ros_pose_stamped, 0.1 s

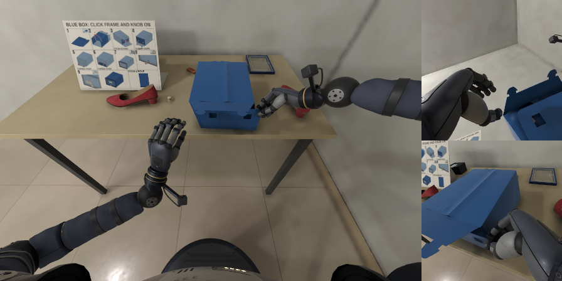R 558 -169 104, -6 67 -74, 100 7 -1, 0, tips 14 39 124, 21 50 125, 1 50 126, -11 43 119, -27 49 110. L 459 88 116, 90 -42 13, 15 0 -99, 36, tips 15 -22 125, 21 -72 126, 4 -72 126, -13 -73 121, -27 -75 110. Base. Head 0 50. Camera 128 0 458, 64 0 -77, 0 -100 0
right_pose: {position: {x: 0.5580, y: -0.1693, z: 0.1040}, orientation: {x: -0.638, y: -0.681, z: -0.241, w: 0.266}}
right_gripper: {position: 0.0000}
right_thumb: {thumb_x: 0.0143, thumb_y: 0.0389, thumb_z: 0.1240}
right_index: {index_x: 0.0207, index_y: 0.0499, index_z: 0.1248}
right_middle: {middle_x: 0.0014, middle_y: 0.0505, middle_z: 0.1255}
right_ring: {ring_x: -0.0113, ring_y: 0.0427, ring_z: 0.1194}
right_little: {little_x: -0.0272, little_y: 0.0488, little_z: 0.1096}
left_pose: {position: {x: 0.4592, y: 0.0877, z: 0.1161}, orientation: {x: -0.334, y: 0.567, z: -0.623, w: 0.423}}
left_gripper: {position: 0.0357}
left_thumb: {thumb_x: 0.0146, thumb_y: -0.0216, thumb_z: 0.1249}
left_index: {index_x: 0.0213, index_y: -0.0723, index_z: 0.1255}
left_middle: {middle_x: 0.0042, middle_y: -0.0724, middle_z: 0.1256}
left_ring: {ring_x: -0.0125, ring_y: -0.0725, ring_z: 0.1212}
left_little: {little_x: -0.0272, little_y: -0.0746, little_z: 0.1095}
base: {forward: 0.0000, left: 0.0000, turn_left: 0.000}
head: {pan: 0.002, tilt: 0.871}

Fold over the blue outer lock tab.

right_pose: {position: {x: 0.5577, y: -0.1691, z: 0.1043}, orientation: {x: -0.639, y: -0.682, z: -0.239, w: 0.266}}
right_thumb: {thumb_x: 0.0186, thumb_y: 0.0715, thumb_z: 0.1077}
right_index: {index_x: 0.0192, index_y: 0.0320, index_z: 0.1159}
right_middle: {middle_x: 0.0054, middle_y: 0.0382, middle_z: 0.1182}
right_ring: {ring_x: -0.0113, ring_y: 0.0426, ring_z: 0.1194}
right_little: {little_x: -0.0271, little_y: 0.0488, little_z: 0.1095}
left_pose: {position: {x: 0.4594, y: 0.0726, z: 0.1193}, orientation: {x: -0.316, y: 0.522, z: -0.638, w: 0.469}}
left_gripper: {position: 0.0353}
left_thumb: {thumb_x: 0.0147, thumb_y: -0.0215, thumb_z: 0.1249}
left_index: {index_x: 0.0213, index_y: -0.0724, index_z: 0.1255}
left_middle: {middle_x: 0.0039, middle_y: -0.0724, middle_z: 0.1256}
left_ring: {ring_x: -0.0125, ring_y: -0.0726, ring_z: 0.1212}
left_little: {little_x: -0.0273, little_y: -0.0747, little_z: 0.1095}
base: {forward: -0.0001, left: 0.0000, turn_left: 0.000}
head: {pan: 0.005, tilt: 0.871}
